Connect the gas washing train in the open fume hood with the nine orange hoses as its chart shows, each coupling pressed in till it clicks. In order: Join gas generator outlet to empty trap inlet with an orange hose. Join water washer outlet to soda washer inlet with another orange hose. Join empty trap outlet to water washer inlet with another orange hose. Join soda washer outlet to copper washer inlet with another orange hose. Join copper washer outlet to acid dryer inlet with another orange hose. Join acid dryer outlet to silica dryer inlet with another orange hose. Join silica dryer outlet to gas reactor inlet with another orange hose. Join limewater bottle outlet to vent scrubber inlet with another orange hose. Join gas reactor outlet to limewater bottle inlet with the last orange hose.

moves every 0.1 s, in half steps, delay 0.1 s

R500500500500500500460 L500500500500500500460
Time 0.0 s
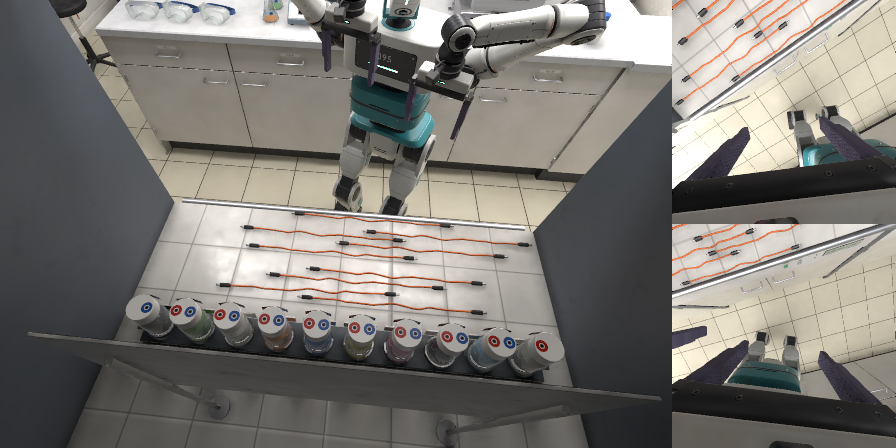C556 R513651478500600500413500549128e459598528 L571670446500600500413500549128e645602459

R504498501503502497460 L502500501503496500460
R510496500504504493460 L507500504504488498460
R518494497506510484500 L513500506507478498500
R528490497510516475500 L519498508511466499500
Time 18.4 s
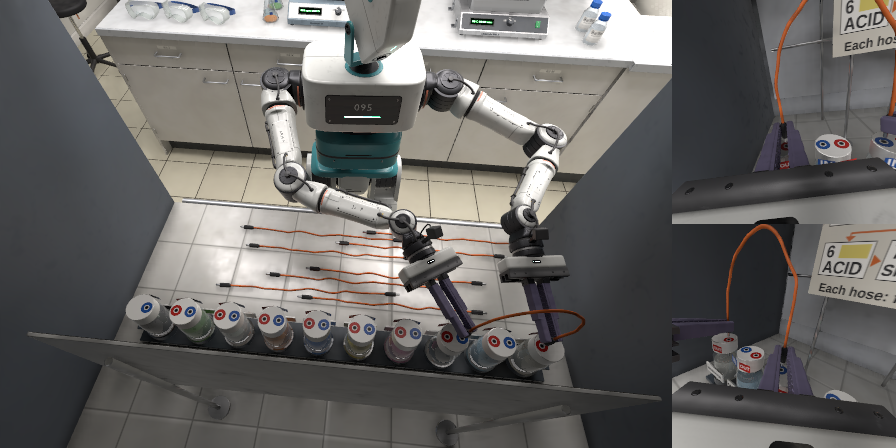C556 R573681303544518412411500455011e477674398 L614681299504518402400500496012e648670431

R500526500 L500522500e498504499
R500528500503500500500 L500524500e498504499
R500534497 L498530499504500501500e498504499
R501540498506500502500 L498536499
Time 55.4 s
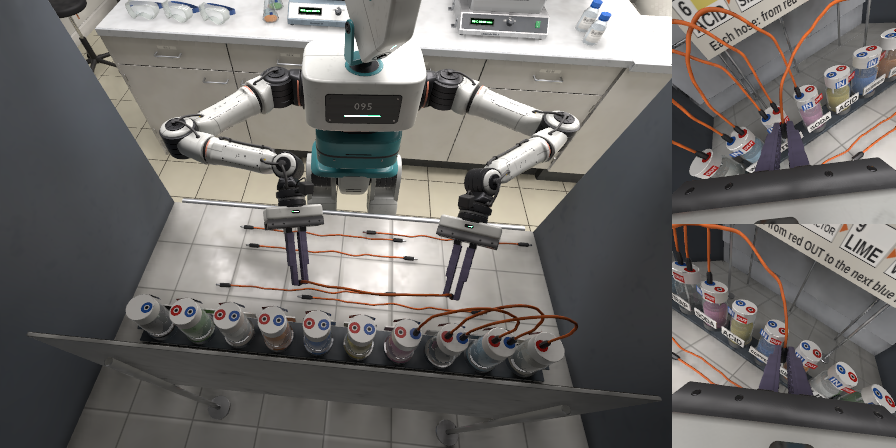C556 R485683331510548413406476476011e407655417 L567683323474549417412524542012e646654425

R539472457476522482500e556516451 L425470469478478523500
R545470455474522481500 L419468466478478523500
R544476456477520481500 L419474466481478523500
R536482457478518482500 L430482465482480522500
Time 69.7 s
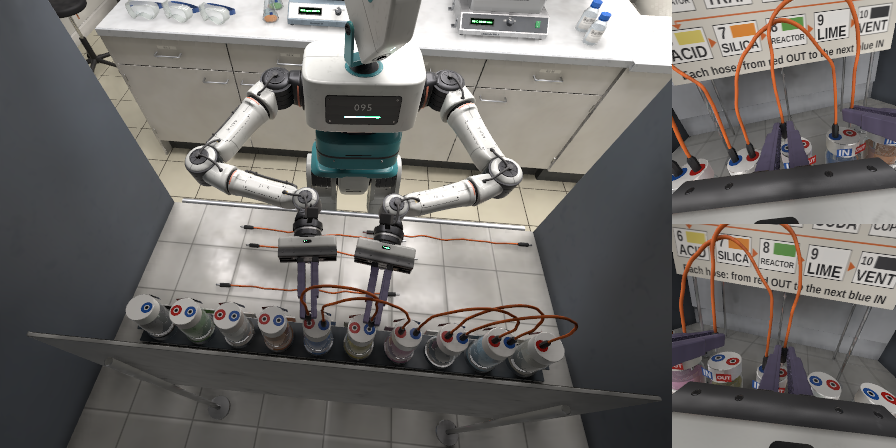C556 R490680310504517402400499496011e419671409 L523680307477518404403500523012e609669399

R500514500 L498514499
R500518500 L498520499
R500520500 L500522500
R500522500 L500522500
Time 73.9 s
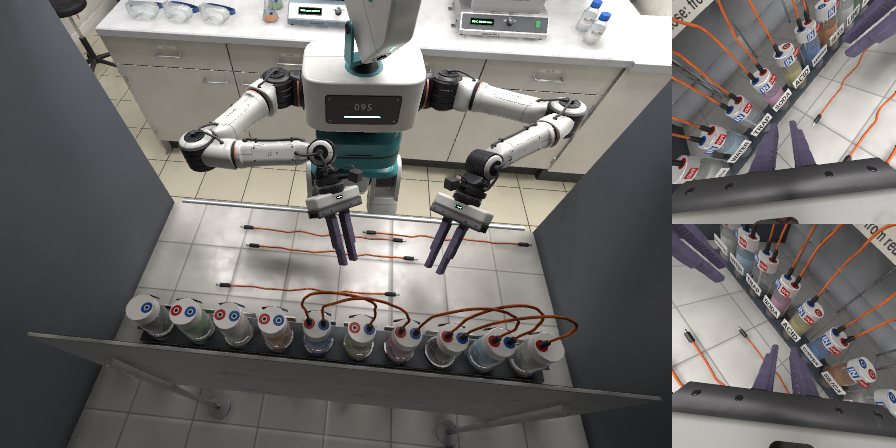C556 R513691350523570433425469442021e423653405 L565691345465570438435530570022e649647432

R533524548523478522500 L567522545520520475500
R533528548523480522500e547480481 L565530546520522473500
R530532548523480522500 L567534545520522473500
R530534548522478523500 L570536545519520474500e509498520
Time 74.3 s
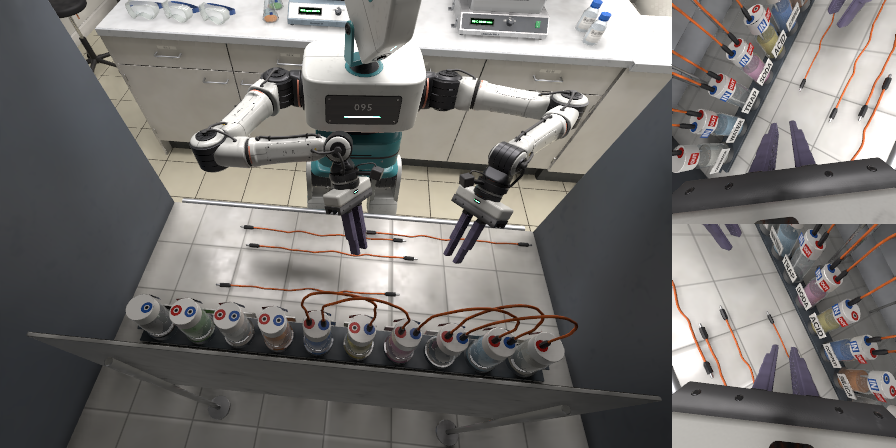C556 R520696361520584450440470426021e433648401 L579696355471584454454530584022e653647438

R530536548523478522500 L568534546519520474500
R530536548523480522500 L568534546519520471500
R529534550523480522500 L568534546519520471500
R529534550523480522500 L570534545519520474500
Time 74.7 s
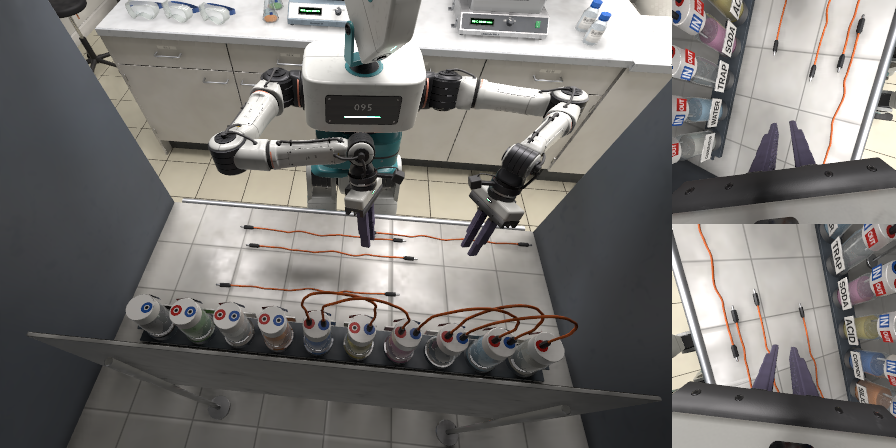C556 R527704372511594468458475413021e445647397 L594703366483594470473525593022e654648442

R529532550523478522500 L570534545519520474500
R530532548521478522500 L570532545520520473500
R529532547521480522500 L570530545520520473500
R527530546522480521500 L566530542518520476500
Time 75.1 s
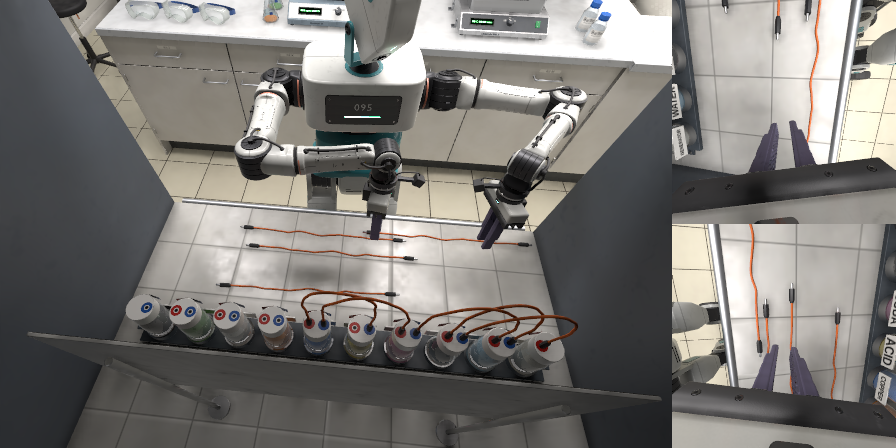C556 R533711383498599485477485404021e460649395 L609711376499599486492514599022e656649445

R524526543520482519500 L562528538516518477500
R519520534516486516500 L550520531514514480500
R513514521511490509500 L533512520509510486500
R505508512505494504500 L517506511504506493500
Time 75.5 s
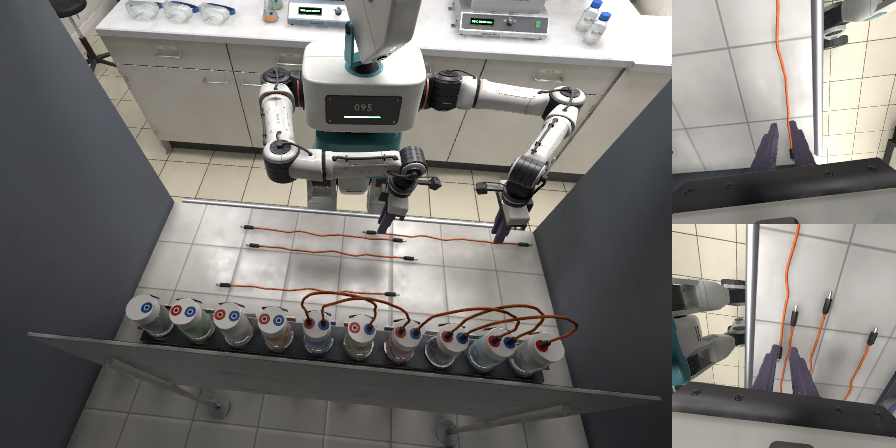C556 R539717392484599499491498400021e474652395 L623716384514599497507502600022e657651447

R502504504502498501500 L505504504503502497500
hold
L500500500
R500500500500500500497
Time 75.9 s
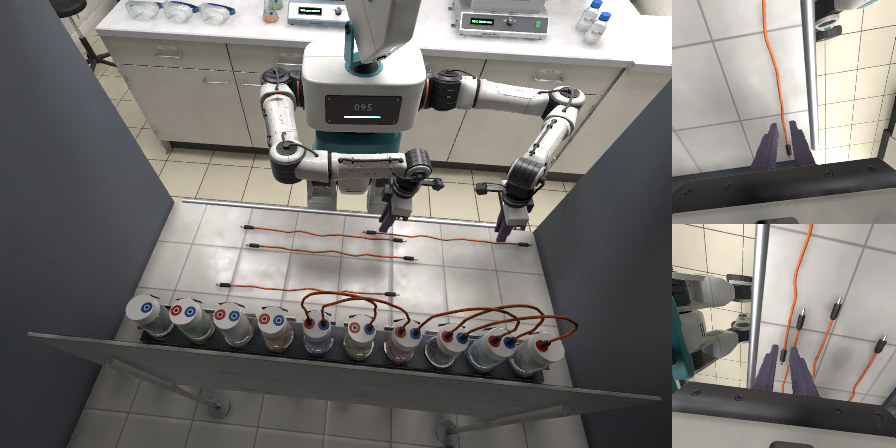C556 R539718393482598501494500400021e476653396 L625717385517598499510500600022e657652447

R496504499
R490512500
R482520500
R473528501
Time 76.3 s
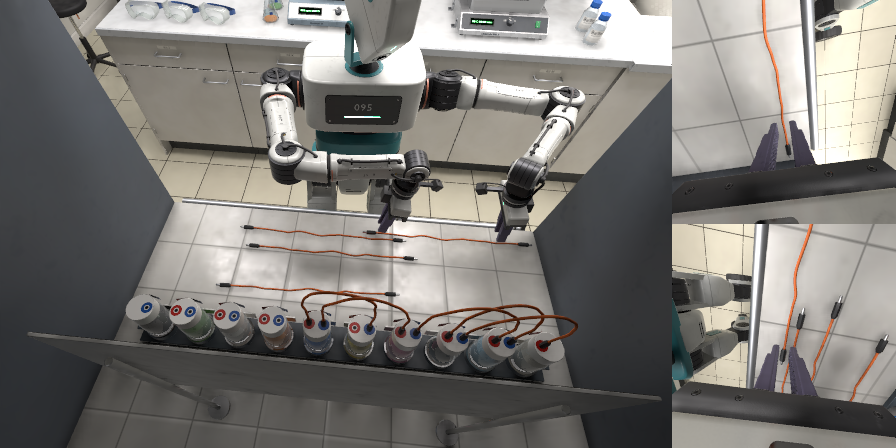C556 R538719393482598501494500400018e475653396 L625717385517598499510500600022e657652447

R474532500e477510496
R482530500 Le498494499
R489524501
R492518501
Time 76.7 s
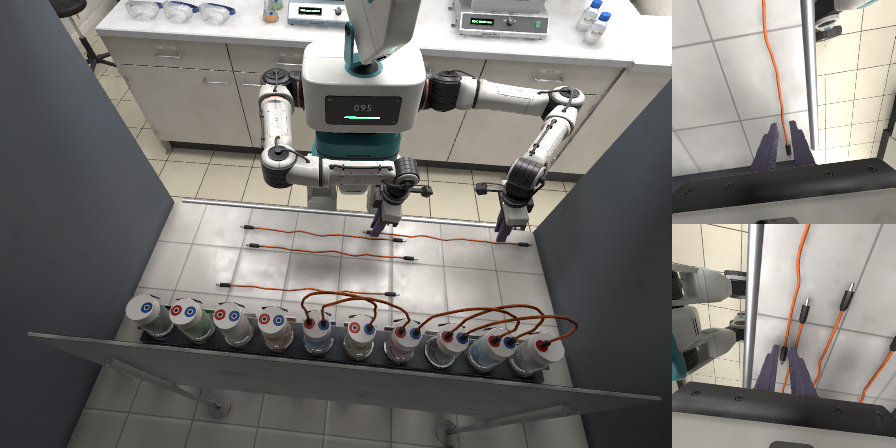C556 R534725393482598501494500400018e470656395 L625717385517598499510500600022e657651447

R496510499
R496510499
R496510499502502501482
hold
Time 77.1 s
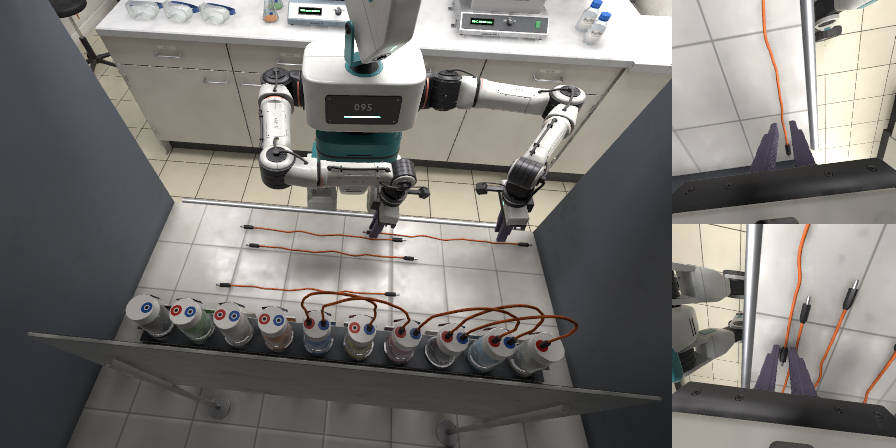C556 R533727393483599500494499400018e469656395 L625717385517598499510500600022e657651447

hold
hold
hold
R497506500
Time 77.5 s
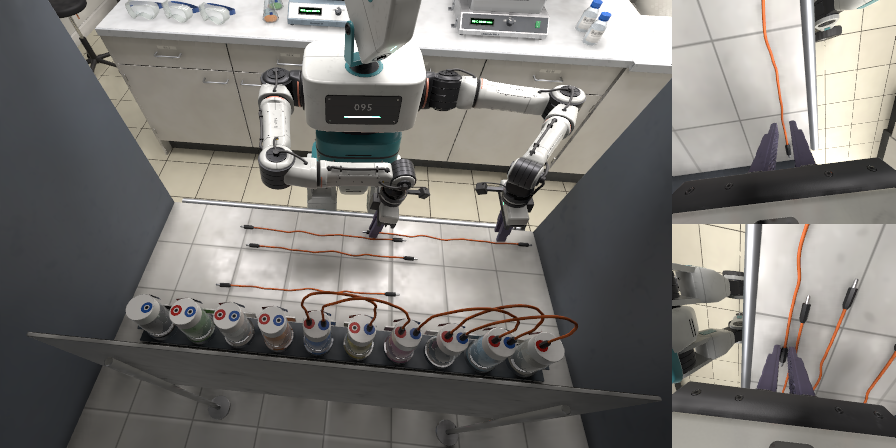C556 R533727393483599501493500400012e469657395 L625717385517598499510500600022e657651447

hold
hold
R490504502
R480502502
R466500503
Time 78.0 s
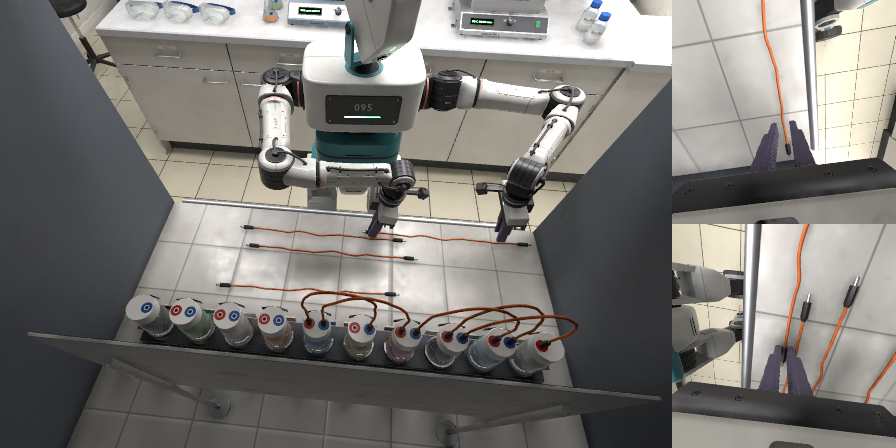C556 R532727393483599501493500400011e469657395 L625717385517598499510500600022e657651447

R452498505
R446496505
R449496505
R458498504
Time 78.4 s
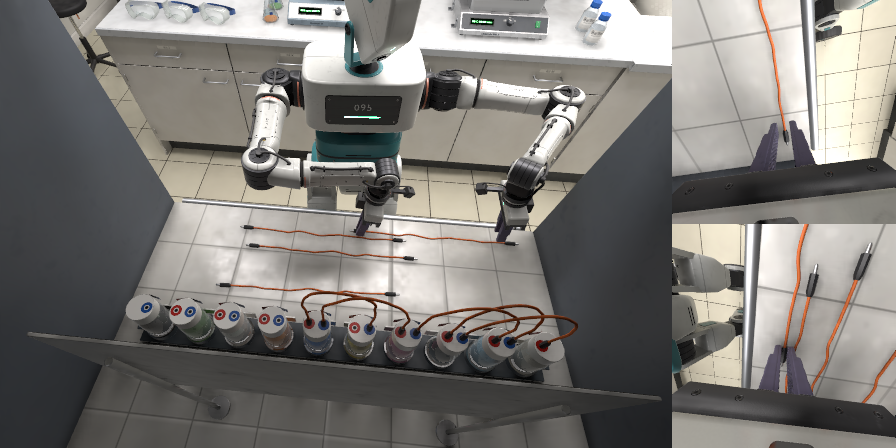C556 R522727394483598501493500400011e460657394 L625717385517598499510500600022e657651447

R472500503
R486500501
hold
hold
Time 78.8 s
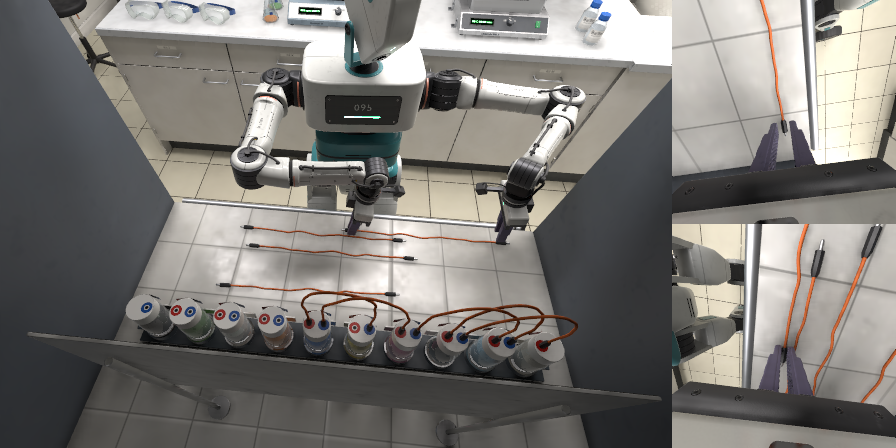C556 R516727395482598501493500400011e453657395 L625717385517598499510500600022e657651447

hold
L504512498
L508524499
L514536499
L517540498
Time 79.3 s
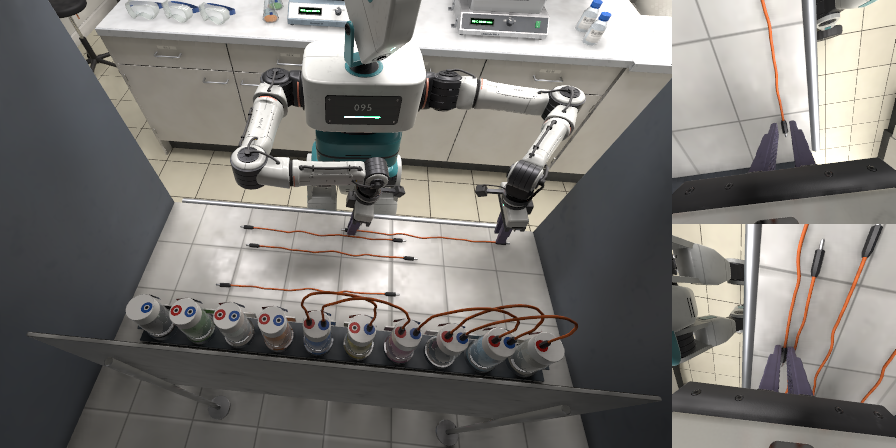C556 R516727395482598501493500400011e453657395 L626720385517598499510500600022e657651448

L513534500
L508524499
L503514500
hold
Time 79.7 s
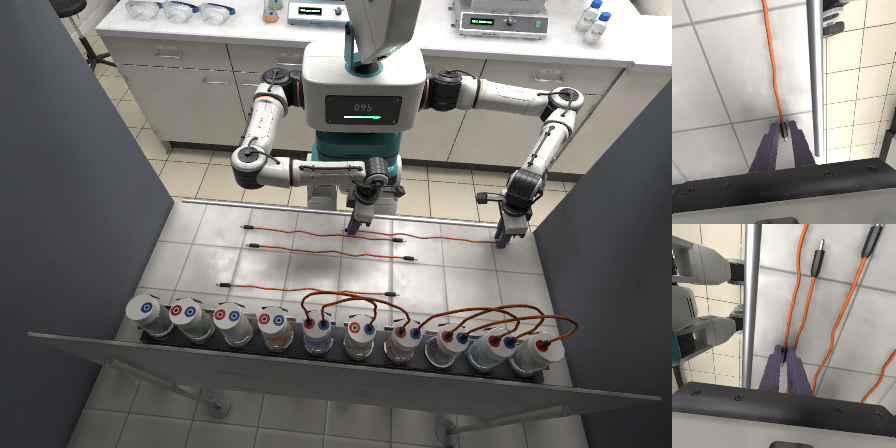C556 R516727395482598501493500400011e453657395 L628727385517598499510499600022e657653449

hold
hold
L500502500500500500479
hold
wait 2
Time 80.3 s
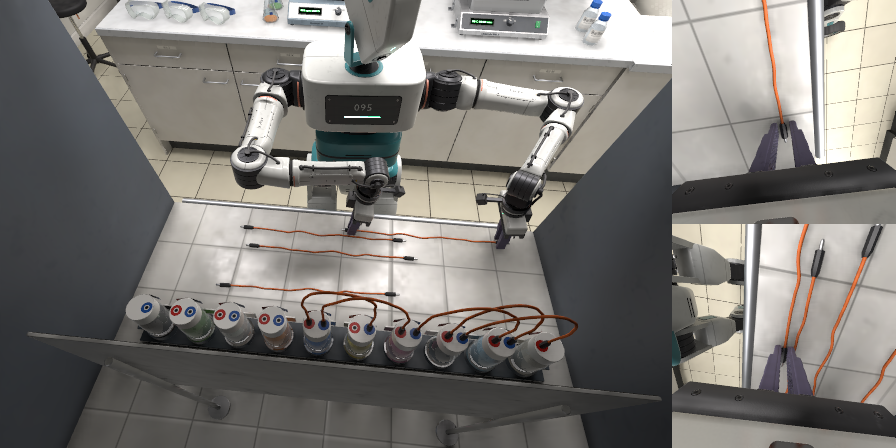C556 R516727395482598501493500400011e453657395 L629728385517598498510500600022e657653449

hold
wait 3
R501494498498500499500 L500494500499498502500
R501484498497502497500 L497482500497496503500
R501470496492506494500 L491468495495494506500
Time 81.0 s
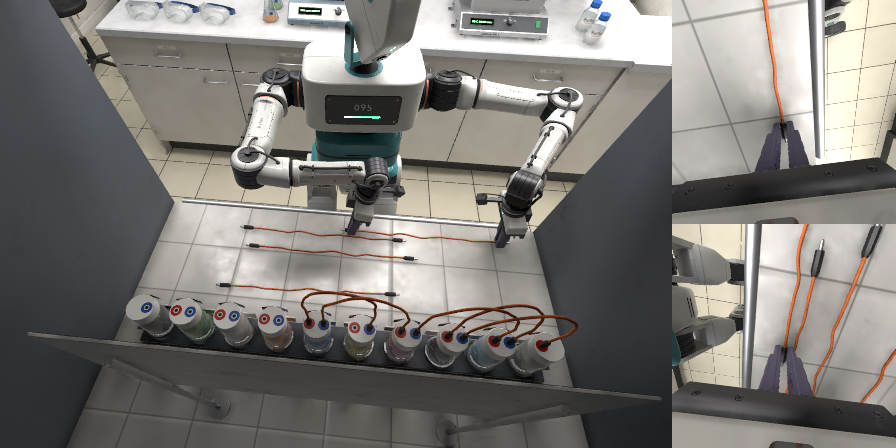C556 R516726395483598501493500400011e453656395 L629727385517599498509500600012e657653449

R498462490489510491500 L484458492492492509500
R488460480486514489500 L473456480489488514500
R476464470483516486500 L460460470486484520500
R466468459480520483500e431482518 L449466461484480523500
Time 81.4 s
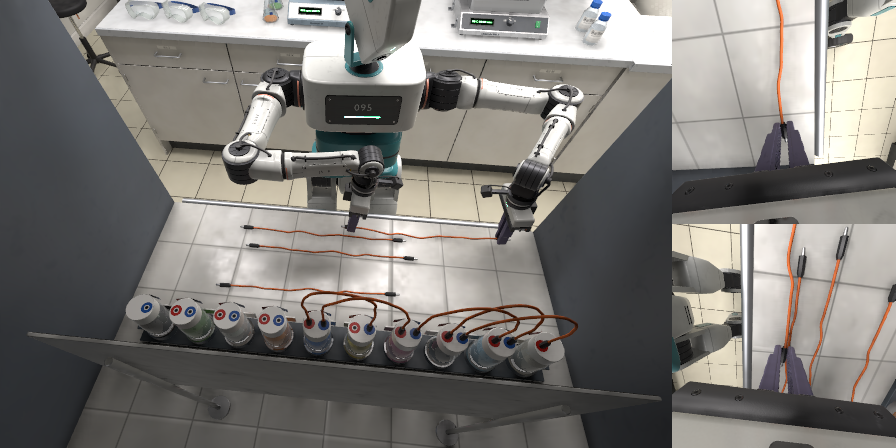C556 R516719392489599494486492401011e448652396 L625719383510599493502507600012e658653451

R459470453478522482500e423484524 L442470454481478523500
R457470451477520481500e420488530 L440472450479478522500
R457472451477520481500 L440472450481480523500
R456470450477522481500 L441470452481480523500
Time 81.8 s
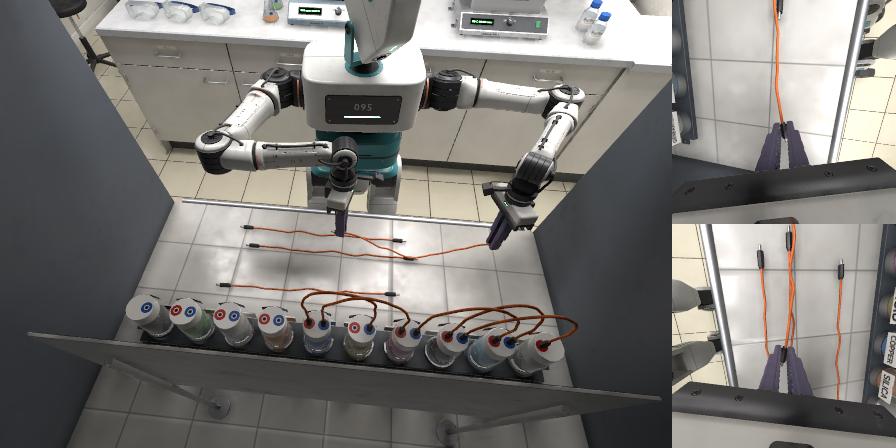C556 R507712383501598479469480407011e432649401 L613712373496598480484519597012e657651449

R456470450477522481500 L441472452480480525500e496492492
R456470450477522481500 L441470452480480525500e496490492
R456470450477522481500 L441470452481478523500
R456470450477520481500 L441470452481478523500
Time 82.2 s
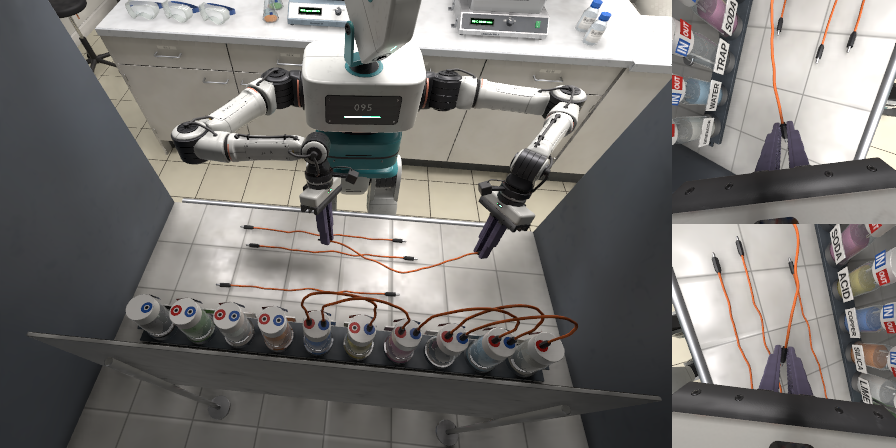C556 R497705372510592461451470418011e417650409 L600706362483592465465528589012e656650446

R454470452477520481500 L441470452480480525500
R457470451477522481500 L440470453478480523500
R460470451477522481500 L437470453479478522500
R461470450477522481500 L434468451481478523500
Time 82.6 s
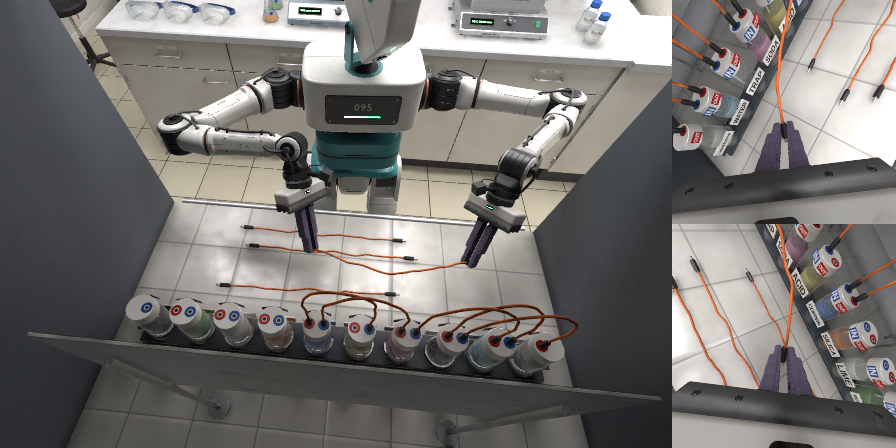C556 R488699361515581444434466433011e406652419 L587699352475582448446533578012e654649442

R464470449477522481500 L434470451481480523500
R464468449475522480500 L433470452480480525500e479490462
R464468449475520480500 L433468452480478525500e475494456
R463468451477520481500 L433468455481478523500e471504450
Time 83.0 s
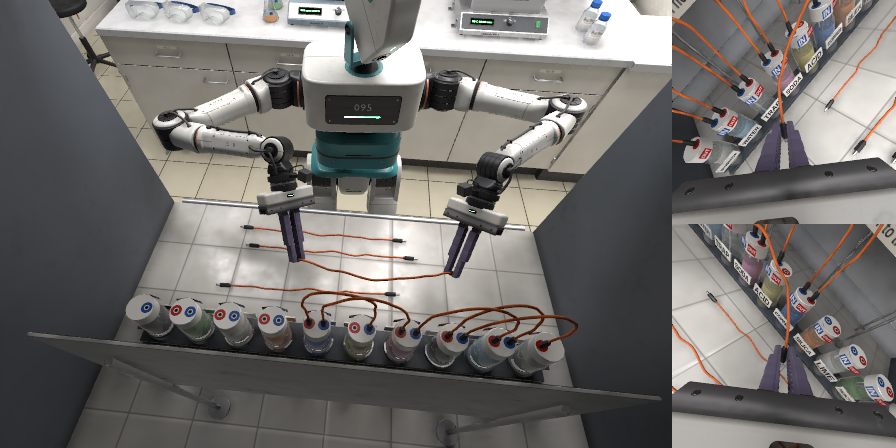C556 R480692350515568428419467451011e400656426 L573692341472569433429532563012e650648433

R464470452477522481500 L433470455481478523500e461504444
R471470453477522481500 L430468455480480525500
R479470454477520481500 L426468457479480522500
R489470454478518482500e509508489 L421472461481480520500
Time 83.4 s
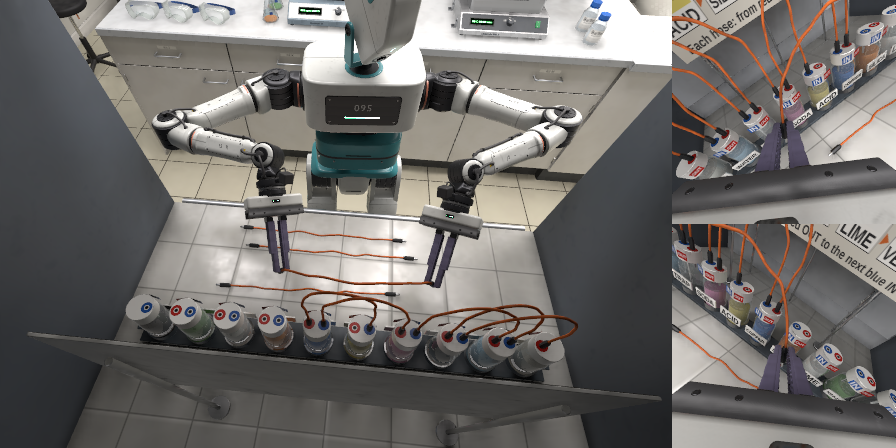C556 R472685339512552416408473471011e397659429 L557686331473553420415526546012e642648421

R497476456480518483500e519508477 L413474464482482522500
R507476457480518483500e523516469 L406474466483482520500
R510478459480518483500e529518465 L406474466483482520500
R510478459482518485500 L406478469483482520500
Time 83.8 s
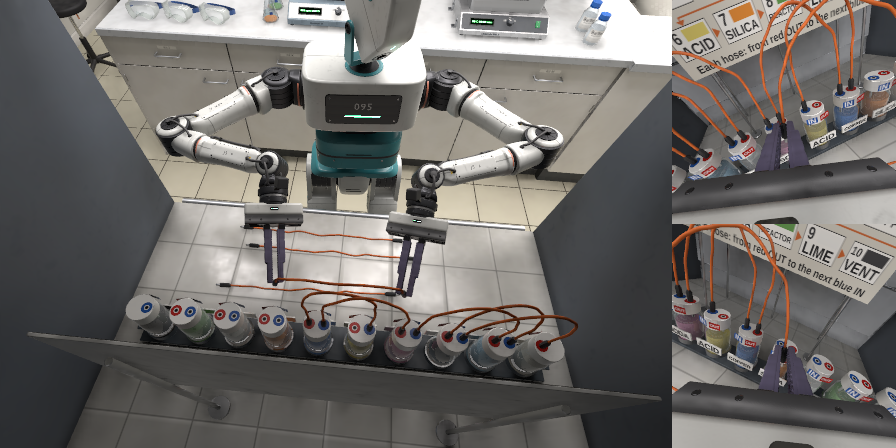C556 R471679329505537407402482487011e401662425 L539680323478538410406517530012e625652406

R510478459480518486500 L412478469483484517500
R508488460482516488500 L426488467484486516500
R505500460486512489500 L444500467487488515500
R501512464488510490500 L467512468490490512500e446524489
